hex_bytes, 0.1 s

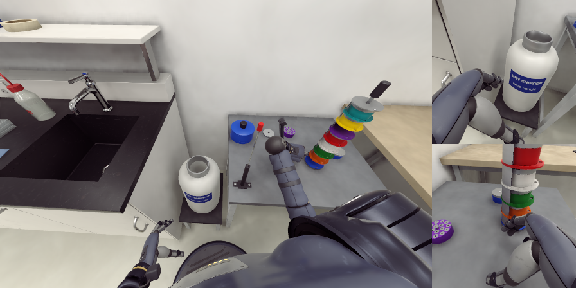R 361 551 440, 19 81 55, 97 -6 -25, 80, tips 15 -1 124, 24 94 126, 6 94 125, -10 40 66, -21 39 59. L -151 626 91, 55 77 33, 52 0 -85, 96, tips 15 12 123, 21 -106 124, 4 -106 125, -13 -107 122, -28 -104 102. Base. Head -21 49. Camera 1057, 0 75 66, 100 0 0

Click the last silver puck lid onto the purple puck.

8F477F88A82C7057A129F800800800800800800800800800800800800800800800800800800800800800000800800800800800800800800800800800800800800800800800800800800
